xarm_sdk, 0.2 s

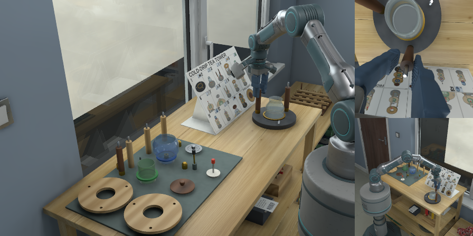R 562 -435 123, 0 0 -100, 23 97 0, 31. Base. Camera -190 1222 946, 52 -72 -46, -82 -57 -4
arm.set_servo_cartesian([562.4, -435.4, 122.6, -180.0, 0.2, 167.0])
arm.set_gripper_position(291)
base.move(0.0, 0.0, 0.0)

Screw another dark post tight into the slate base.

arm.set_servo_cartesian([555.2, -435.9, 121.8, -179.9, 0.0, 195.2])
